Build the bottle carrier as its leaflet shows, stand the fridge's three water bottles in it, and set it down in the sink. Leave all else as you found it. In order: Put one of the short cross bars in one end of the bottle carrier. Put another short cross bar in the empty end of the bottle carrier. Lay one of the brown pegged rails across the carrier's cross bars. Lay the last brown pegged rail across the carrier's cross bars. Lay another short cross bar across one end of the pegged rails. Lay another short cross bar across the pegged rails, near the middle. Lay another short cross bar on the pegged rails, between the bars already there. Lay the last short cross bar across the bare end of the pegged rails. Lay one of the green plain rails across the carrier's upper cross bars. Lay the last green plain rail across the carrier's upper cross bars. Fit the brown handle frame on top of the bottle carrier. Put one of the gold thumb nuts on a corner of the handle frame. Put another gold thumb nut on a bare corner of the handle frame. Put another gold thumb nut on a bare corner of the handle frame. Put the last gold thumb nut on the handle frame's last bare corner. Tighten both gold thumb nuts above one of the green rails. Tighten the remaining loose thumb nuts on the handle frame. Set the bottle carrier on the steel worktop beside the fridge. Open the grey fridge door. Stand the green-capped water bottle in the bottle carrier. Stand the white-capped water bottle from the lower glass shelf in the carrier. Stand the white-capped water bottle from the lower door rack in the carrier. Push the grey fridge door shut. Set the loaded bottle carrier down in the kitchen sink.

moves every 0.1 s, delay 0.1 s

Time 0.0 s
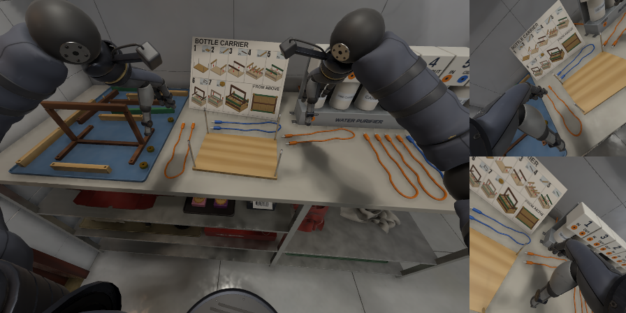C547 R552568361500600500521500598096t515488623i521606624m504606625r487607622l472604602e603559292 L456564345500600500479500402096t515512623i521394624m504394625r487393622l472396602e383553297 E513546

hold
E510496
E535486
E568473
E599460
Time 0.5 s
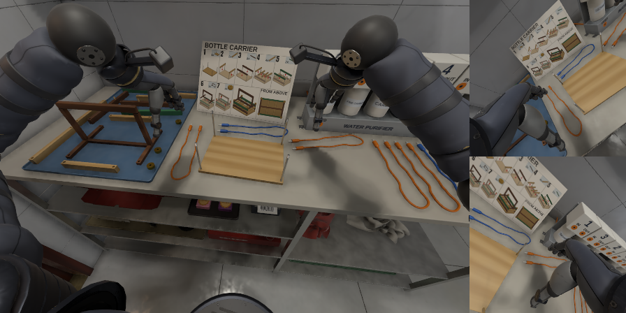C545 R562569356500600500528500596096t515488623i521606624m504606625r487607622l472604602e607559284 L464565348500600500471500404096t515512623i521394624m504394625r487393622l472396602e388554305 E517545

E616453
E615454
E596462
E562475
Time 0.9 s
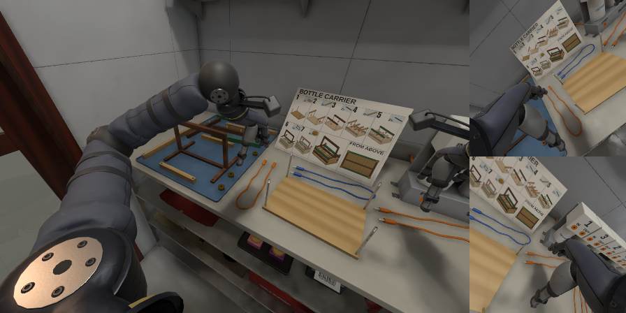C534 R612573315500600500568500573096t515488623i521606624m504606625r487607622l472604602e620563230 L521569351500600500432500427096t515512623i521394624m504394625r487393622l472396602e434558346 E543534

hold
hold
hold
hold
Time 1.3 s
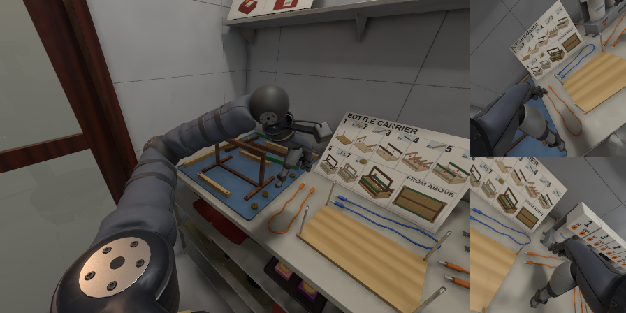C530 R624574296500600500579500561096t515488623i521606624m504606625r487607622l472604602e619565211 L540570346500600500421500439096t515512623i521394624m504394625r487393622l472396602e453559355 E552530

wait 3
R500496501501500499500
R501487503503500497500
R502472506506500493500e500486502
R501456509510500489500e500476501
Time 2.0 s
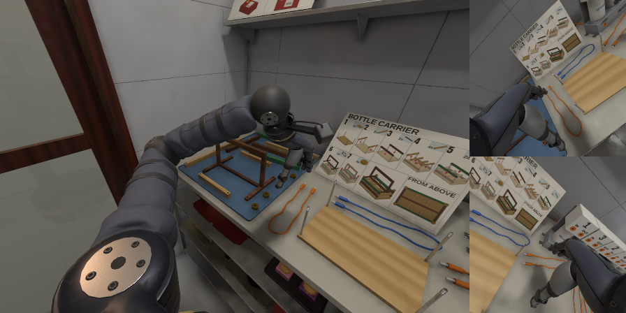C530 R625572297502600502579497561096t515488623i521606624m504606625r487607622l472604602e619564211 L541571346500600500421500439096t515512623i521394624m504394625r487393622l472396602e454559355 E553530

R499440511514501485500e499468501
R496427511516500482500e497461501
R491414509519499479500e495456499
R483403506521499477500e492452497
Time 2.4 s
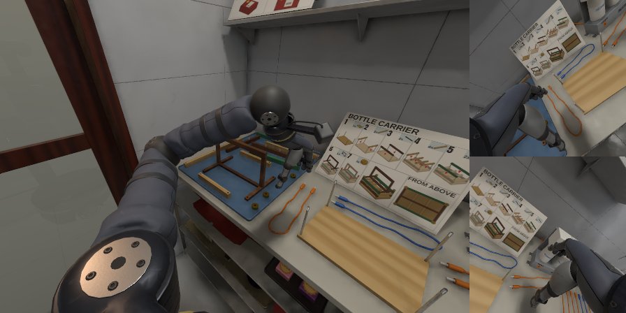C530 R626548302522596520576471558096t515488623i521606624m504606625r487607622l472604602e619551212 L541570346500600500421500439096t515512623i521394624m504394625r487393622l472396602e454559355 E553530

R474397500522498475500e489450495
R464394495523497474500e485449492
R455396490523496474500e482449489
R448402484522495474500e480453488
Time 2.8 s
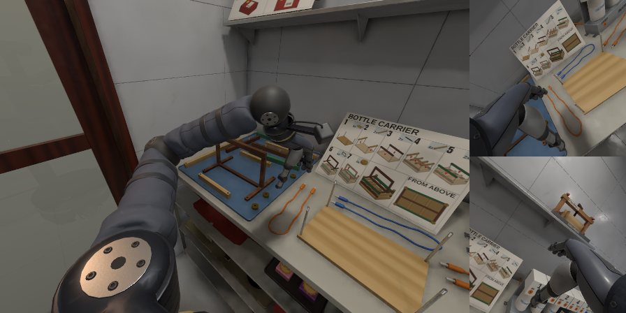C530 R616504303551571548556430543096t515488623i521606624m504606625r487607622l472604602e614530210 L541571346500600500421500439096t515512623i521394624m504394625r487393622l472396602e454559355 E553530

R443410480520494475500e479456486
R442422477518494476500e478461485
R443434476516495478500e478467485
R448448477514496482500e480473487
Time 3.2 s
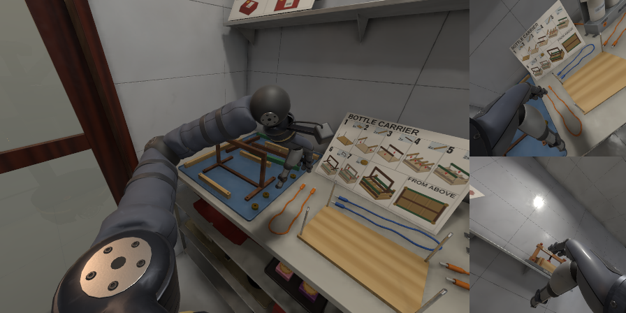C530 R594464296566532568523405522096t515488623i521606624m504606625r487607622l472604602e605511204 L541571346500600500421500439096t515512623i521394624m504394625r487393622l472396602e454560355 E553530

R456461481511496485500e483479489
R467473486507497489500e488485492
R481484491504498493500e493492495
R492493496
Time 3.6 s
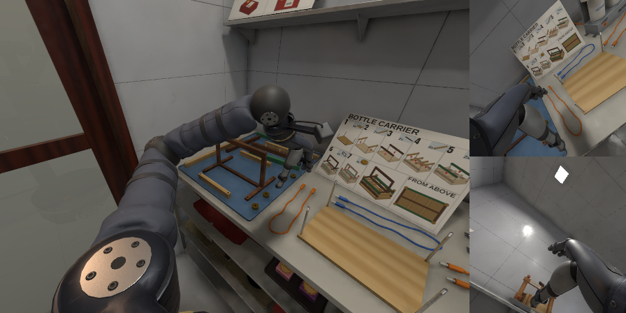C530 R575445288566505575500400506096t515488623i521606624m504606625r487607622l472604602e598501199 L541570346500600500421500439096t515512623i521394624m504394625r487393622l472396602e454559355 E553530

hold
hold
hold
E500501
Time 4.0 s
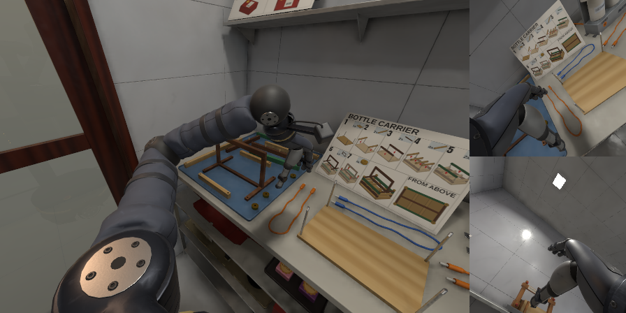C530 R572443287565502576497400505096t515488623i521606624m504606625r487607622l472604602e597500199 L541571346500600500421500439096t515512623i521394624m504394625r487393622l472396602e454559355 E553530

E486513
E459536
E427564
E407582
E406583
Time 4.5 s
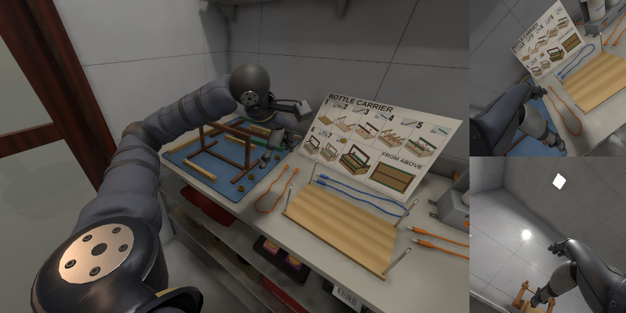C537 R564441296555502584497400505096t515488623i521606624m504606625r487607622l472604602e600497212 L525568351500600500430500429096t515512623i521394624m504394625r487393622l472396602e437557349 E545537

E428564
hold
hold
hold
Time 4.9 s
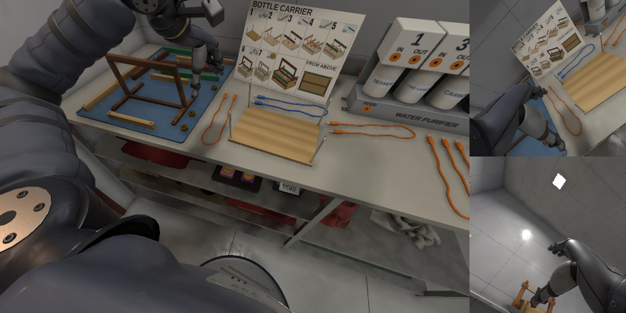C554 R538435316525502597495400503096t515488623i521606624m504606625r487607622l472604602e599491248 L483562354500600500457500410096t515512623i521394624m504394625r487393622l472396602e401551324 E526554

hold
hold
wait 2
L492504501t500492501i500508501m500508500r500508500l500506503
L482508503t500489501i500512501m500512500r500512500l500509505
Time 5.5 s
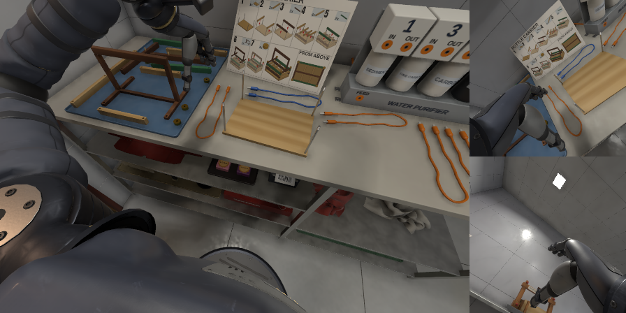C555 R536434317523502597495400503096t515488623i521606624m504606625r487607622l472604602e599491251 L481561354500600500459500409096t515512623i521394624m504394625r487393622l472396602e399550322 E525555

L467516507500499500500t500487501i500513500m500512500r500512500
L454522510t500488500i500511500m500512500r500512500l501506503
L446525511500499500500t500488500i500512500m500512500r500512500l501509503
L445526511t500488500i500513500m500512500r500512500l500511502
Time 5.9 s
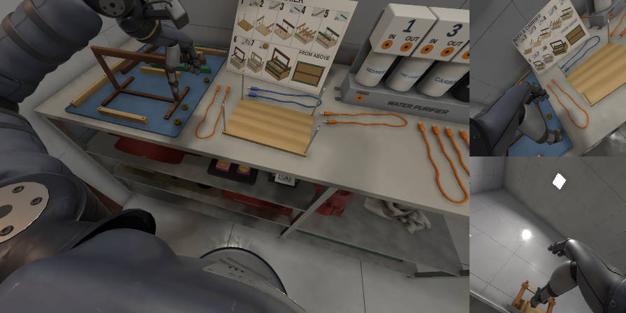C555 R536434317522502597495400503096t515488623i521606624m504606625r487607622l472604602e599491251 L468568357500600500459500409073t515497625i521410625m504408625r488408622l472405607e388551310 E525555

L445527511500499500500t500488500i500512500m500512500r500512500l500513501
L445527512500498500500t500490500i500511500m500512500r500512500
L444527512t500491500i500505500m500505500r500505500l500509499e486486458
L444527512501499500500t500498500i500504500m500505500r500505500l500503500e490490464
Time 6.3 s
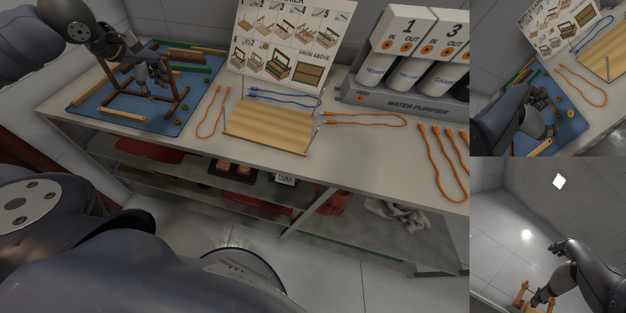C555 R536434317522502597495400503096t515488623i521606624m504606625r487607622l472604602e599491251 L444579362500600499461499408042t515483625i521426625m504425625r488424622l473421610e376545287 E525555

L444527512501499500500t500497500l500504500e494494473
L445527512500498500500t500497499i500503499e496495480
L446526512t501487497i500507498m500504499
L450524510t500497500i500502500m500501500
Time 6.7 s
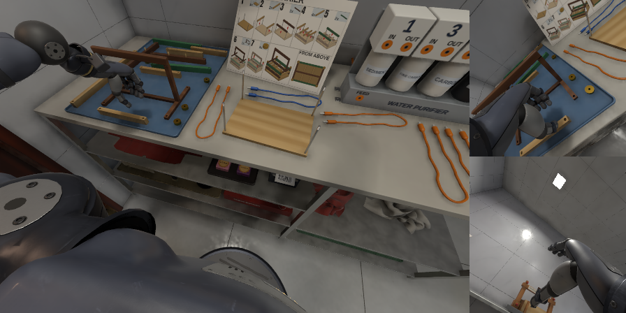C555 R536434317522502597495400503096t515488623i521606624m504606625r487607622l472604602e599491251 L421591367500600500463500407033t515478624i521430625m504429625r488429622l473426609e373542275 E525555

L462518508t500503501i500497501m500499500
L475512505501499500500
L489505503m500499500
hold
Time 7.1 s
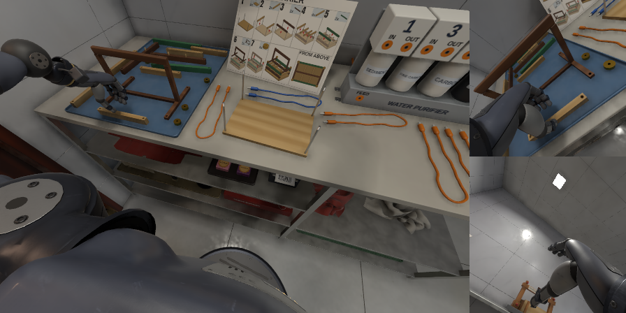C555 R536434317522502597495400503096t515488623i521606624m504606625r487607622l472604602e599491251 L404599370501600500464500407031t515476624i521430625m504430625r488429622l473427609e372541272 E525555

L501499500500500501500
hold
hold
hold
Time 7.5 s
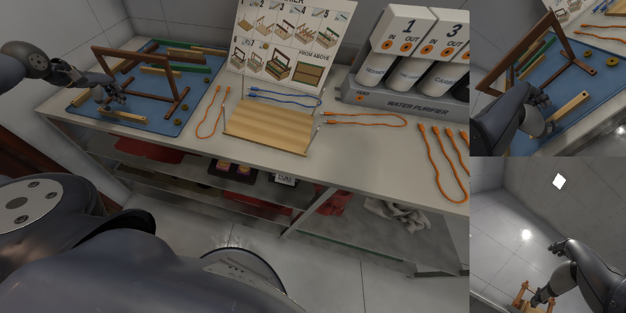C555 R536434317523502597495400503096t515488623i521606624m504606625r487607622l472604602e599491251 L403599371500600500464500407032t515477624i521430625m504429625r488429622l473427609e372541272 E525555

hold
L501506500
L501513501
L501518501
L500519501
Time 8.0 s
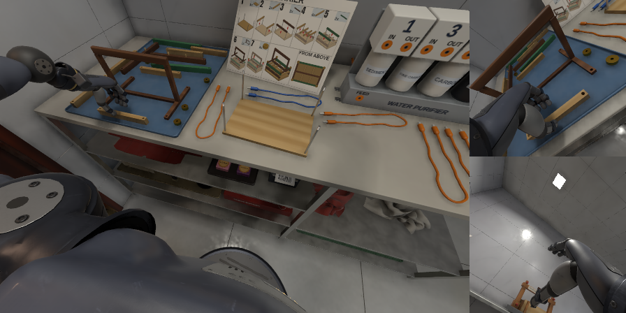C555 R536434317523502597495400503096t515488623i521606624m504606625r487607622l472604602e599491251 L403603371500600500464500407032t515477624i521430625m504429625r488429622l473427609e372541273 E525555

L500517500
L500514500
L500508499
hold
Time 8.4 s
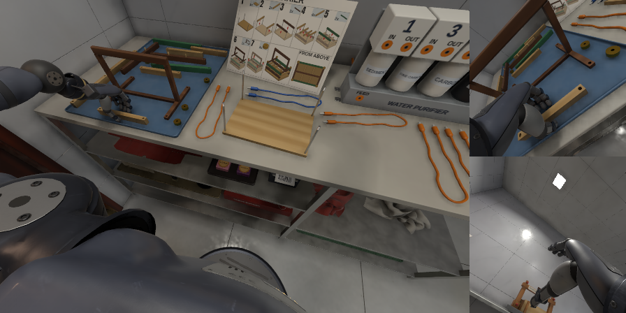C555 R536434317523502597495400503096t515488623i521606624m504606625r487607622l472604602e599491251 L403610371500600500464500407032t515477624i521430625m504429625r488429622l473427609e373542275 E525555

hold
L501500500
Lt500496500i500504500m500504500r500504500l500504500
Lt500495500i500505500m500505500r500505500
L500500500i500505500m500505500r500505500l500505500
Lt500496500i500505500m500505500r500505500l500505500
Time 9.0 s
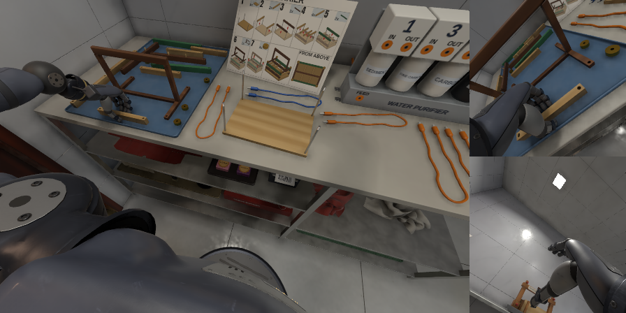C555 R536434317523502597495400503096t515488623i521606624m504606625r487607622l472604602e599491251 L403610371500600500464500407025t515473624i521433625m504433625r488432622l473430609e373542275 E525555

Lt500496500i500505500m500505500r500505500l500505500
Li500505500m500505500r500505500l500505500
Lt499496500i500505500m500505500r500505500l500505500
Lt499500500i500501500m500505500r500505500l500505500
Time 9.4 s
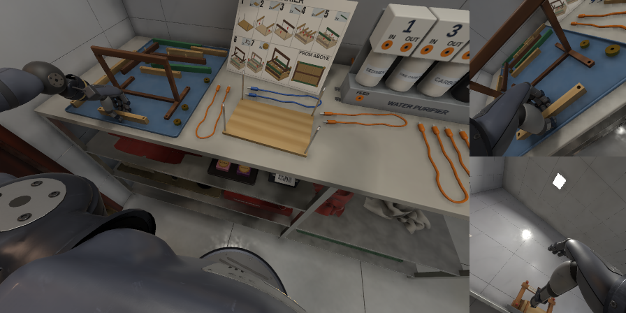C555 R536434317523502597495400503096t515488623i521606624m504606625r487607622l472604602e599491251 L403610371500600500464500407015t516469624i521439626m504439625r488439622l472436609e373542275 E525555

Lm500505500r500505500l500506500
Lt500495498i500503499m500500499r500505500l500505500
Lt501491498i500505499
Li500504499r500501499
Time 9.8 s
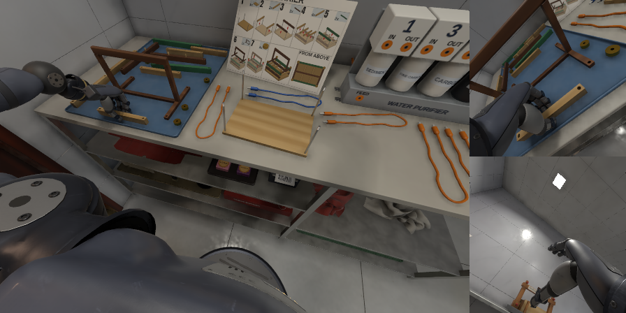C555 R536434317523502597495400503096t515488623i521606624m504606625r487607622l472604602e599491251 L403610371500600500464500407014t515470625i521440625m504442626r487444622l472443609e373542275 E525555

Lm500501500r500502499
Lt500493499
Lr500501499
L500499500
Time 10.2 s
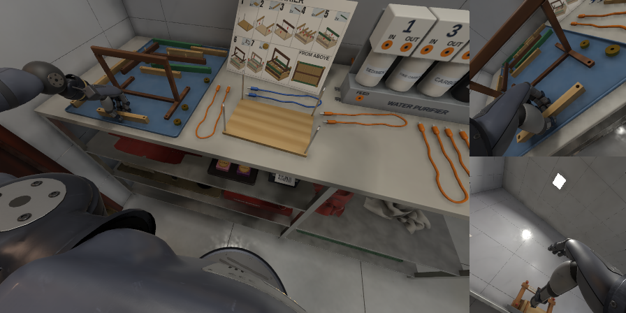C555 R536434317523502597495400503096t515488623i521606624m504606625r487607622l472604602e599491251 L403610371500600500464500407013t515468625i521440626m504441625r487445622l472444609e373542275 E525555

L501492500
L505482499500501500500
L519472497500506500500
L535467495500511500500
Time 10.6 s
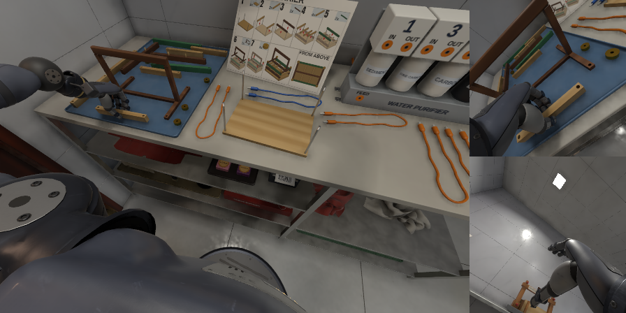C555 R536434317523502597495400503096t515488623i521606624m504606625r487607622l472604602e599491251 L404607371500600500463500407013t515468625i521440626m504441625r487444621l472444609e373541274 E525555

L547467494500514500500
L553471494500515500500
L556473493499516500500
L556473493499517500500
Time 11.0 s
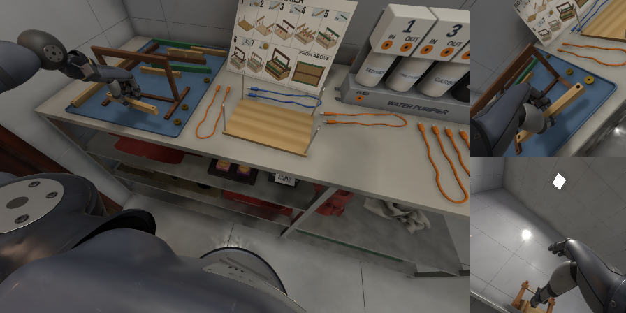C555 R536434317523502597495400503096t515488623i521606624m504606625r487607622l472604602e599491251 L422593369500600500447500415013t515468625i521440626m504441625r487444621l472444609e373542278 E525555

L556473493500517499500
L556473493500516499500
L556473493500516500500t500493498m500501499r501500500
L556474493500517500500
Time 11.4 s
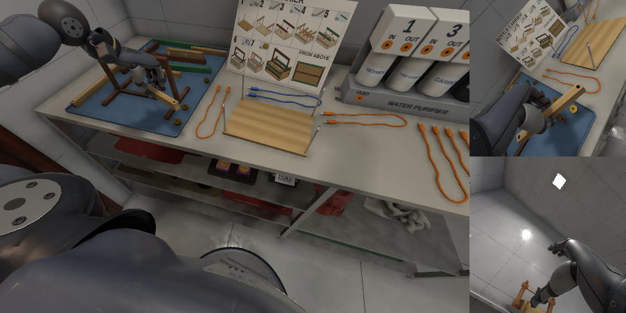C555 R536434317523502597495400503096t515488623i521606624m504606625r487607622l472604602e599491251 L446582366500600500428500431013t515468625i521440626m504441625r487444621l472444609e377547291 E525555

L557476493500517500500
L558478493500517500500e531507547
L559481493500517499500e536503545
L560484492500517499500e540501543
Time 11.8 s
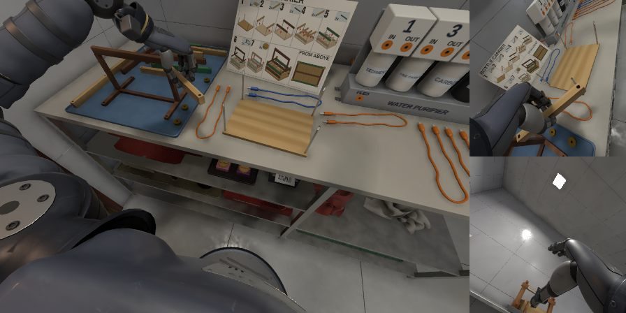C555 R536435317523502597495400503096t515488623i521606624m504606625r487607622l472604602e599491251 L470572363500600500413500451012t515468625i521440626m504441625r488443622l472444609e388552310 E525555

L561489492500518500500e545502541
L561492492500518500500e548500538
L562497492500518500500
L562499492500518499500
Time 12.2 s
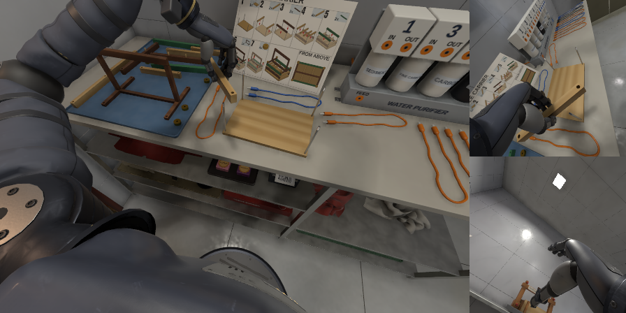C555 R536434317523502597495400503096t515488623i521606624m504606625r487607622l472604602e599491251 L496566360500600500403500475012t515468625i521440626m504441625r488443622l472444609e407552328 E525555

L562501492500518499500
L561504491500518500500
L561505491500518500500
L561505492500518499500e558497511
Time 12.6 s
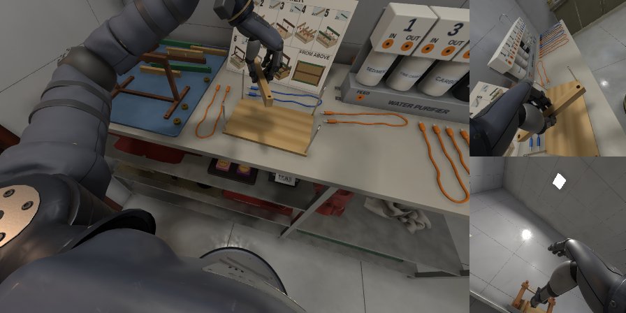C555 R536434317523502597495400503096t515488623i521606624m504606625r487607622l472604602e599491251 L522566356499600500400499502012t515468625i521440626m504441625r488443622l472444609e431552339 E525555

L561505492500518499500
L561505492501517499500
L559507492501517500500
L552509493501515500500
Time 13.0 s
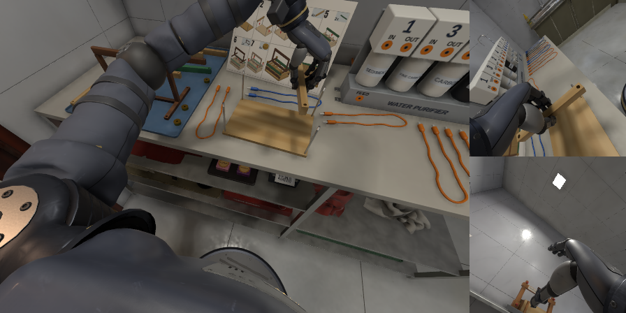C555 R536435317523502597495400503096t515488623i521606624m504606625r487607622l472604602e599491251 L548569353500600499404500528012t515468625i521440626m504441625r488443622l472444609e457552342 E525555

L534513495500510499500
L515515498500504499500
L502510500
hold
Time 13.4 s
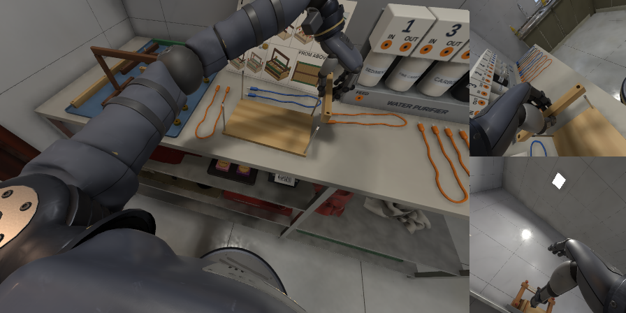C555 R536435317523502597496400503096t515488623i521606624m504606625r487607622l472604602e599491251 L563575351500600499410500543012t515468625i521440626m504441625r488443622l472444609e473552339 E525555

hold
hold
L500500500
hold
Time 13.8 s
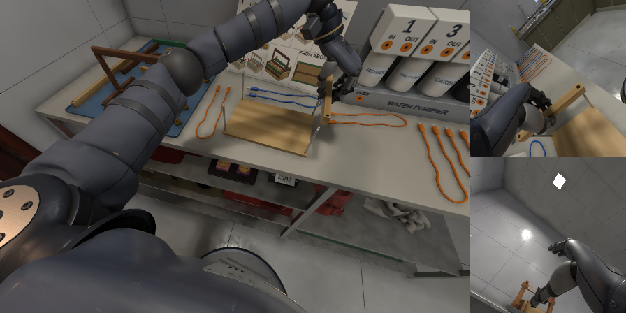C555 R536435317523502597495400503096t515488623i521606624m504606625r487607622l472604602e599491251 L564576351500600500409500542012t515468625i521440626m504441625r488443622l472444609e473553339 E525555

hold
hold
hold
L500502500501502500500
L500505500501503501500t499493498i500505499r499500500
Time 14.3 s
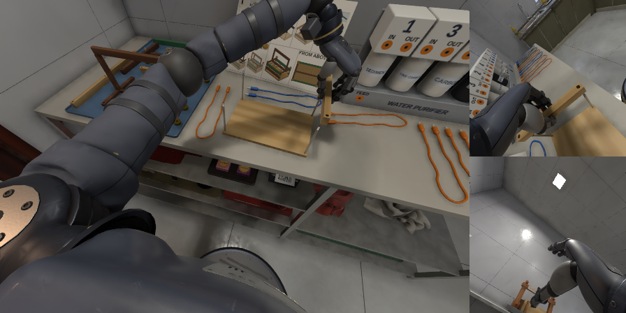C555 R536435317523502597495400503096t515488623i521606624m504606625r487607622l472604602e599491251 L564576351500600500409500542012t515468625i521440626m504441625r488443622l472444609e473553339 E525555

L500506500500503501500
L500506500500502501500
L500505499
L500505499
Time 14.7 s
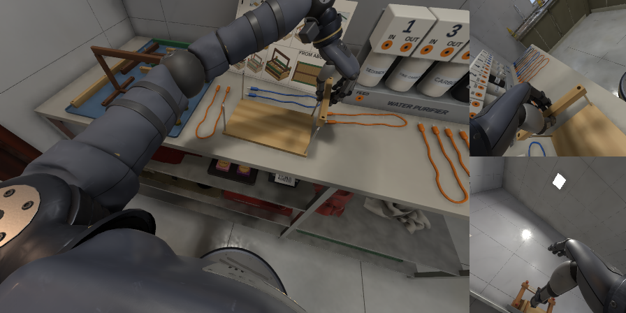C555 R536435317523502597495400503096t515488623i521606624m504606625r487607622l472604602e599491251 L564578351499600500411499546012t515468625i521440626m504441625r487443622l472444609e474554339 E525555

L499505500
L499506500
hold
hold
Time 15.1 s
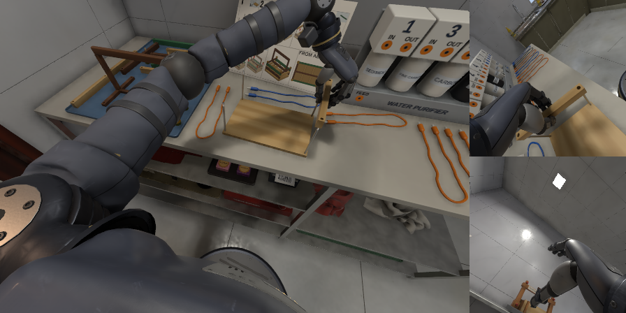C555 R536434317523502597495400503096t515488623i521606624m504606625r487607622l472604602e599491251 L564580351499600501411499546012t514468625i521441626m504441625r487443622l472444609e474555339 E525555

L500503501
hold
L500504501t501493498i499505498m500501500r501501500
L500510501
L500519500e497506501
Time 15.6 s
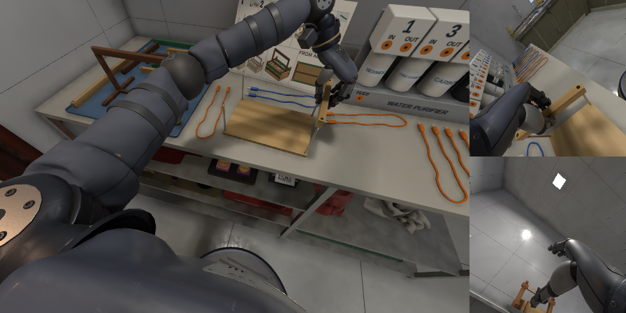C555 R536435317523502597495400503096t515488623i521606624m504606625r487607622l472604602e599491251 L564580351499600501411499546012t515468625i521441626m504441625r487443622l472444609e474555339 E525555

L500530500
L500537500t501495499m500501500r500502499l500501500
L499541500i500501500m500501500
L499539500t500499500
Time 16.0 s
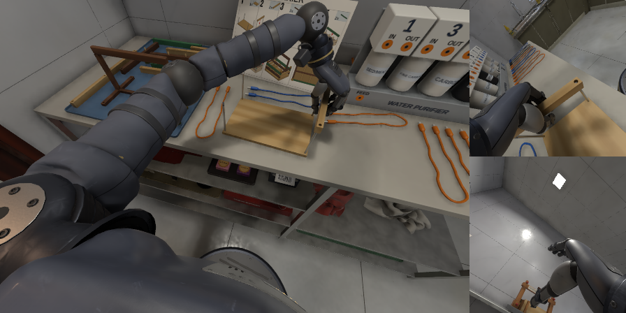C555 R536434317523502597495400503096t515488623i521606624m504606625r487607622l472604602e599491251 L564591351499600500411498546003t516462623i521445624m504442625r488444622l472444609e473560339 E525555

L500532500t499502501i500500501m500503500r500503500l500502500
L500517500t499500501i500502501m500504500r500504500
Lt499503501i500503501m500504500l500501500
L500499500i500504500m500505500
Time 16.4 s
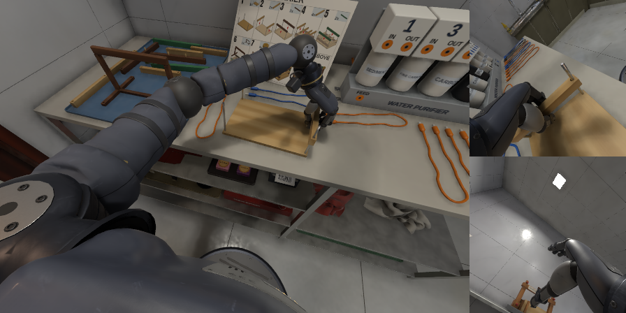C555 R536434317523502597495400503096t515488623i521606624m504606625r487607622l472604602e599491251 L563604351499600500411499546003t515463624i521445625m504445625r488447621l472446610e471568338 E525555

R500501499 L500501500t500496499i500501499m500499500r500502500l501501500
R500505500e500505500 L500505500t501492498i500501499m500499500e500505500
R500510500e500510500 L500510500e500510500
R500511501e499511500 L500511500i500502499m500501499r500502500l500502499e500511500
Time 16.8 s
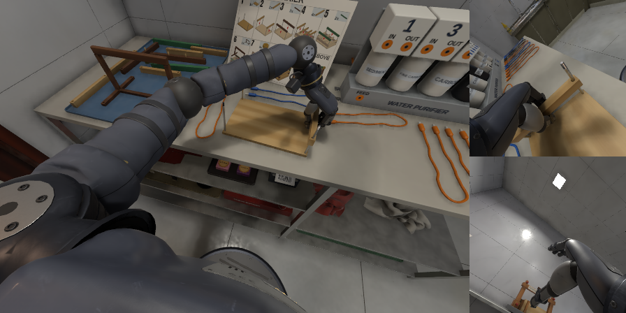C555 R536435317523502597495400503096t515488623i521606624m504606625r487607622l472604602e599491251 L564604351499600501411499546001t515463624i521447625m504447625r488450621l473446610e471568338 E525555

Re499506500 Lt500496499i500503499
Lm500501500
L500499499l500501500
hold
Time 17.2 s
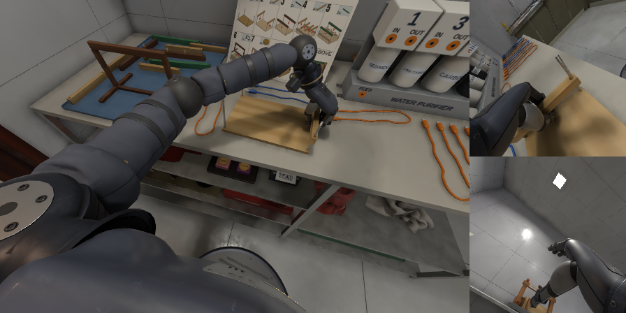C555 R536434317523502597495400503096t515488623i521606624m504606625r487607622l472604602e599491251 L563604351499600500411499546000t516460624i521448625m504448624r488452621l472447609e471567338 E525555

Ll501501500
Li500501500
Lt500499500l500501500
Lt500501500i500499500m500499500r500499500l500499500
Lt500502500i500498500m500497500r500497500l500498500
Lt500503500i500496500m500496500r500496500l498495500
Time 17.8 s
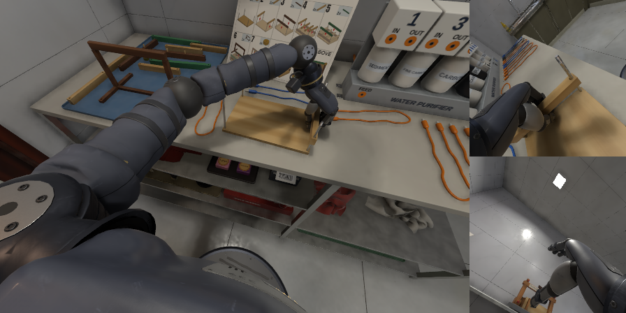C555 R536434317523502597495400503096t515488623i521606624m504606625r487607622l472604602e599491251 L564604351499600500411499546000t515462624i521447625m504447625r488451621l472446610e471568338 E525555

Lt500504500i500495500m500495500r500495500l500495500
Lt500510500i500491500m500490500r500490500l500490500
Lt500510500i500492500r500492499l502493499
Lt500506500i500494500r500494500l501493499
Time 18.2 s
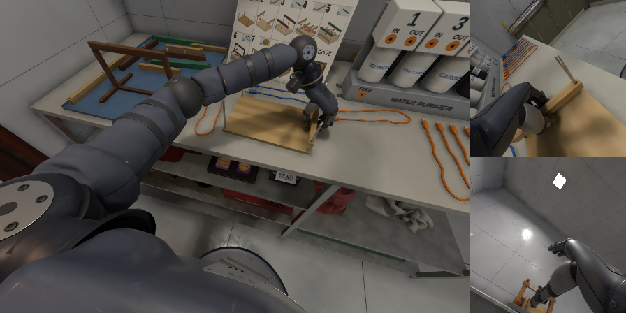C555 R536434317523502597495400503096t515488623i521606624m504606625r487607622l472604602e599491251 L564604351499600500411499546015t515469624i521439625m504439625r488442621l472438610e471568338 E525555

Lt500501500r500494501
Lt500498500r500495501
hold
hold
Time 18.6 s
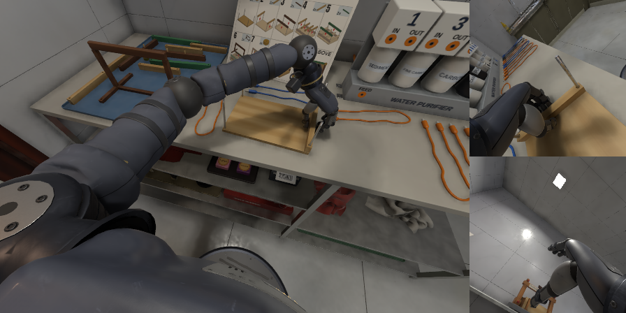C555 R536434317523502597495400503096t515488623i521606624m504606625r487607622l472604602e599491251 L564604351499600500411499546021t515472624i521436625m504435625r488435622l473433609e471568338 E525555

hold
hold
hold
Lt500506500i500494500m500494500r500494500l500494500
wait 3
L500495500
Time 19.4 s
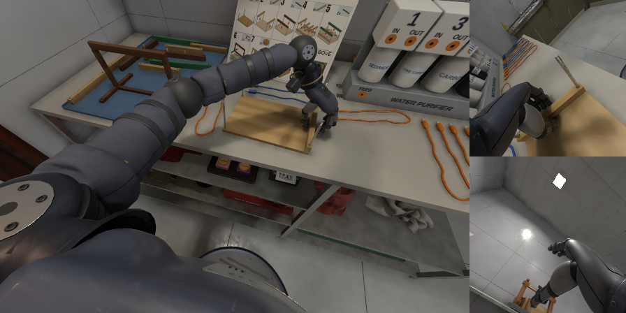C555 R536434317523502597495400503096t515488623i521606624m504606625r487607622l472604602e599491251 L564604351499600500411499546032t515477624i521430625m504430625r488429622l473427609e471568338 E525555

L500486500
L493473503500496500500
L480463509500489500500
L464468516500482500500
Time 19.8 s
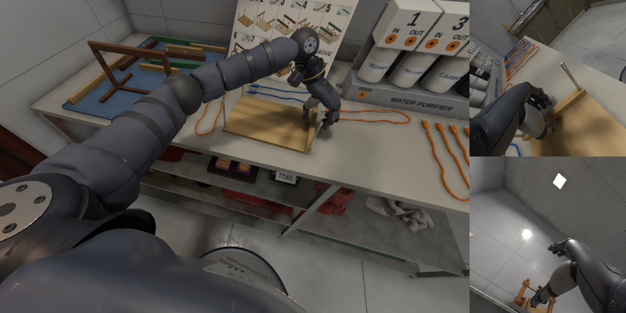C555 R536434317523502597495400503096t515488623i521606624m504606625r487607622l472604602e599491251 L562598351499600500410499544032t515477624i521430625m504429625r488429622l473427609e470565339 E525555

L450484522500474500500
L441498525500470500500e433500501
L439503525500469499500e433499496
L439504522500469500500e435499490
